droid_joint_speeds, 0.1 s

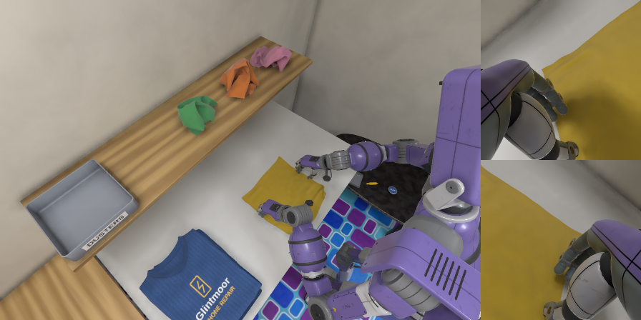R joints 46 42 -50 119 14 -76 57, 453 -138 815, 0 1 -100, 100 1 0, 36, tips 15 21 124, 21 73 125, 4 72 125, -12 73 122. L joints 30 21 -28 119 3 -82 33, 448 121 814, -1 0 -100, -100 1 1, 36, tips 15 -21 124, 21 -72 126, 4 -72 125, -13 -73 122. Torso joints 449. Base. Camera 288 509 1826, 36 -42 -83, -76 -65 0

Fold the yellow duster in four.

[-0.02, -0.04, -0.02, -0.13, -0.05, 0.10, -0.01, 0.62, 0.000, 0.000, 0.000, 0.000, 0.000, 0.000, 0.000, 0.000, 0.000, 0.000, 0.000, 0.000, 0.00, 0.00, 0.00, -0.15, 0.00, 0.15, 0.00, 0.63, 0.000, 0.000, 0.000, 0.000, 0.000, 0.000, 0.000, 0.000, 0.000, 0.000, 0.000, 0.000, 0.000, 0.000, 0.000, 0.00]
